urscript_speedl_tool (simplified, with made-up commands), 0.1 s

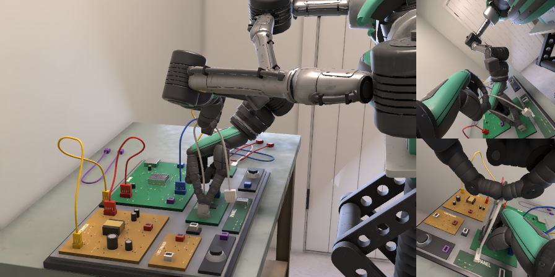R -7 450 998, -11 92 -39, -97 -1 24, 0, tips 18 37 124, 20 49 125, 6 43 72, -10 40 63, -21 39 58. L 9 316 995, -2 87 49, -28 46 -84, 0, tips 17 -40 107, 19 -52 109, 7 -45 63, -10 -43 56, -22 -42 51. Base. Camera 514, 0 32 95, 100 0 0

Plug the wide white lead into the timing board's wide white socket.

right: speedl(in_tool([0.000, 0.000, 0.000, 0.00, 0.00, 0.00]), a=5)
right: rq_move(255)
right: set_thumb([0.000, 0.000, 0.000])
right: set_index([0.005, -0.016, -0.011])
right: set_middle([0.000, 0.000, 0.000])
right: set_ring([0.000, 0.000, 0.000])
right: set_little([-0.001, 0.000, -0.018])
left: speedl(in_tool([0.000, 0.000, 0.000, 0.00, 0.00, 0.00]), a=5)
left: rq_move(255)
left: set_thumb([0.000, 0.000, 0.000])
left: set_index([0.000, 0.000, 0.000])
left: set_middle([0.000, 0.000, 0.000])
left: set_ring([0.000, 0.000, 0.000])
left: set_little([0.000, 0.000, 0.000])
set_base([0.000, 0.000, 0.00])
